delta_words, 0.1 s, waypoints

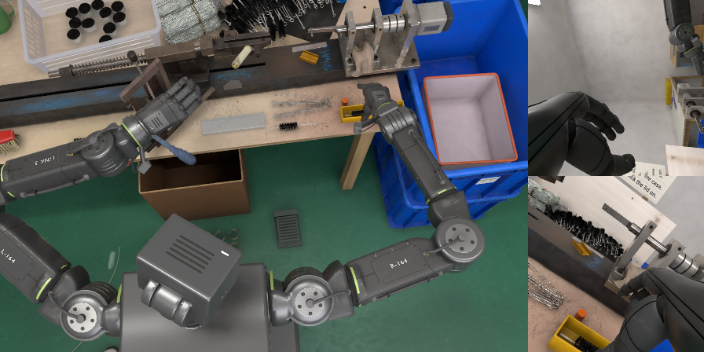R 209 1137 606, -17 96 24, -7 -26 96, 56, tips 13 -7 104, 13 86 105, 5 36 63, -8 34 56, -18 33 51. L -188 858 483, 32 39 86, -85 53 8, 26, tips 13 -20 104, 18 -58 105, 4 -59 105, -10 -59 102, -23 -61 92. Base. Camera 1983, -4 94 34, 100 4 0

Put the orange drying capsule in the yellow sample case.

R left 2 down 2 away 3 tipnear 2 cw 5 tipleft 1 close 19t500515500i500489501m500500500r500500500l500500498 L right 0 tipaway 0 close 1t499501500m500501501l500499500 B500500500
